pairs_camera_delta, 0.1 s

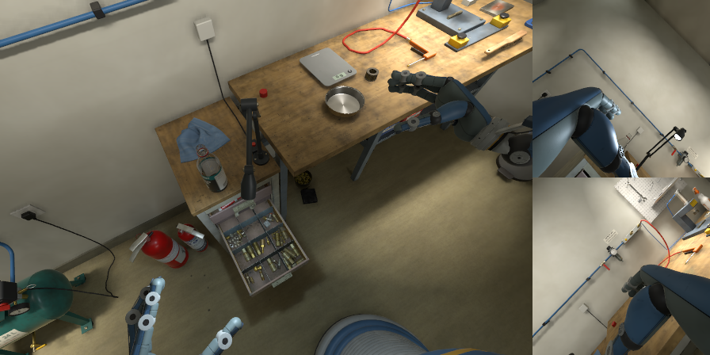R 389 -221 719, -97 -5 25, 14 -91 39, 154, tips 26 -17 196, 37 167 199, 7 168 200, -22 168 194. L -151 274 517, 41 -81 42, 89 46 3, 154, tips 26 17 196, 37 -167 199, 7 -168 200, -22 -169 194. Camera 1599, -6 -50 -87

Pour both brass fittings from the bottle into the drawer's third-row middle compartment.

R: position x=+1 y=+12 z=+20 | L: position x=+2 y=+11 z=+20 rotation rx=+0.0 ry=-0.1 rz=+0.0
